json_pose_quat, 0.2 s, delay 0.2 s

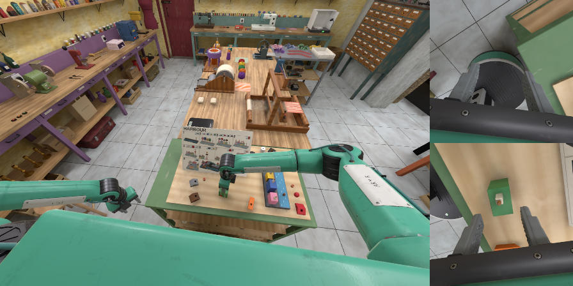R 456 3 131, -1 1 -100, 99 -15 -1, 52. L 298 455 103, 1 0 -100, 77 -63 1, 59. Base. Camera 132 13 856, 64 9 -76, 14 -99 0
{"right": {"position": [0.456, 0.003, 0.131], "rotation": [0.006, -0.758, -0.652, 0.002], "gripper": 0.052}, "left": {"position": [0.298, 0.455, 0.103], "rotation": [0.004, 0.904, 0.428, 0.005], "gripper": 0.059}, "base": [0.000, 0.000, 0.000]}

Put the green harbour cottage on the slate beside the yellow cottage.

{"right": {"position": [0.456, 0.005, 0.083], "rotation": [0.004, -0.758, -0.652, 0.000]}}
